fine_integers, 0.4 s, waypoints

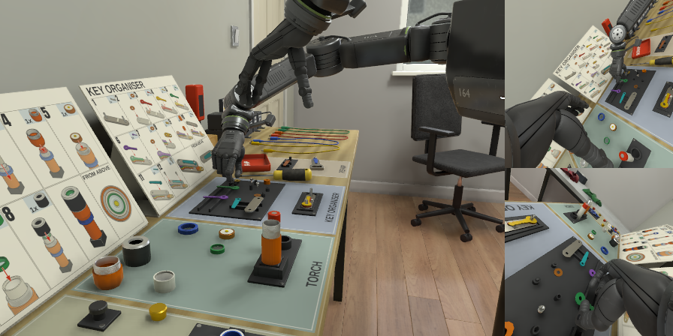R 589 -183 29, 0 1 -100, 41 91 0, 14, tips 14 21 90, 14 59 92, 6 37 62, -8 34 56, -18 33 50. L 541 93 242, 0 0 -100, -72 70 0, 81, tips 13 10 103, 18 -89 104, 3 -90 105, -11 -90 102, -24 -88 86. Base. Camera 661 693 307, -12 -95 -27, -99 13 -1
58911,-18336,2905,-6521,-30714,-80,1407,1377,2098,9037,1411,5854,9173,556,3676,6199,-834,3396,5571,-1811,3312,5046,54073,9254,24231,12247,-28906,-33,8060,1262,1036,10329,1774,-8905,10425,336,-8955,10524,-1055,-9011,10210,-2367,-8788,8574,0,0,0

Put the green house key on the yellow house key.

58815,-18285,969,-6651,-30675,-83,1426,1384,2079,9038,1402,5812,9164,557,3692,6167,-834,3398,5574,-1758,3303,5036,54079,9236,24228,12245,-28908,-35,8060,1262,1036,10329,1774,-8905,10425,336,-8955,10524,-1055,-9011,10210,-2367,-8788,8574,-2,1,4
